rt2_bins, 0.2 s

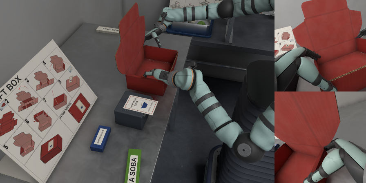R 628 -169 871, -27 87 -41, 94 14 -32, 81, tips 12 -11 103, 18 88 105, 3 89 106. L 535 61 878, 28 -55 -79, -95 -5 -30, 81, tips 13 11 103, 18 -85 105, 3 -90 105. Base. Camera 366 887 1556, 22 -71 -67, -96 -29 -1

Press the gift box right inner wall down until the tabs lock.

0 127 128 125 128 128 128 0 128 128 128 128 128 128 128 128 128 129 128 125 128 128 128 0 128 128 128 128 128 128 128 128 128 128 128 128
